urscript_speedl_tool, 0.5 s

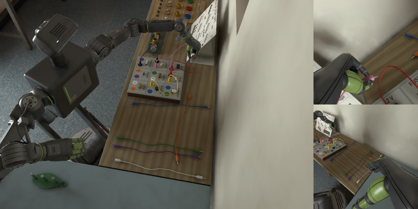R -320 868 437, -6 87 49, 99 -1 14, 96, tips 15 -12 123, 21 106 124, 4 106 125, -13 107 122, -28 104 102. L 251 1104 1169, -2 99 -11, -95 2 31, 2, tips 17 -34 125, 16 -57 126, 7 -45 64, -10 -43 57, -22 -42 51. Base. Camera 1247, 2 81 59, 100 -2 0

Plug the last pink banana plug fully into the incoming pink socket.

speedl(in_tool([0.000, -0.001, 0.000, 0.00, 0.00, 0.00]), a=5) # right
rq_move(0) # right
set_thumb([0.000, 0.000, 0.000]) # right
set_index([0.000, 0.000, 0.000]) # right
set_middle([0.000, 0.000, 0.000]) # right
set_ring([0.000, 0.000, 0.000]) # right
set_little([0.000, 0.000, 0.000]) # right
speedl(in_tool([0.001, 0.077, -0.042, 0.03, -0.42, 0.57]), a=5) # left
rq_move(255) # left
set_thumb([-0.001, 0.000, 0.000]) # left
set_index([0.001, 0.002, 0.000]) # left
set_middle([0.000, 0.000, -0.003]) # left
set_ring([0.000, 0.000, 0.000]) # left
set_little([0.000, 0.000, 0.000]) # left
set_base([0.000, 0.000, 0.000])
